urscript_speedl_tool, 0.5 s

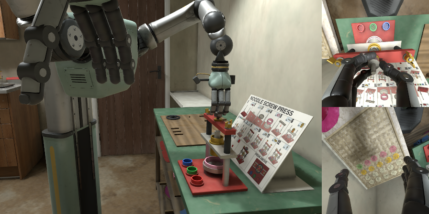R -92 29 286, 0 100 0, 33 0 94, 126, tips 0 -75 145, 23 74 147, 0 74 147, -23 74 147. L 207 212 854, -1 100 0, 1 0 100, 24, tips 0 18 144, 23 -7 143, 0 -24 147, -23 -6 143. Base. Camera 469, 0 22 98, 100 1 0

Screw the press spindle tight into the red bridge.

speedl(in_tool([0.000, 0.000, 0.000, 0.00, 0.00, 0.00]), a=5) # right
rq_move(0) # right
set_thumb([0.000, 0.000, 0.000]) # right
set_index([0.000, 0.000, 0.000]) # right
set_middle([0.000, 0.000, 0.000]) # right
set_ring([0.000, 0.000, 0.000]) # right
speedl(in_tool([-0.006, -0.002, 0.002, -0.01, -0.01, 2.06]), a=5) # left
rq_move(236) # left
set_thumb([0.000, 0.005, 0.003]) # left
set_index([0.000, -0.002, 0.001]) # left
set_middle([0.000, -0.003, 0.002]) # left
set_ring([0.000, -0.003, 0.002]) # left
set_base([0.000, 0.000, 0.000])
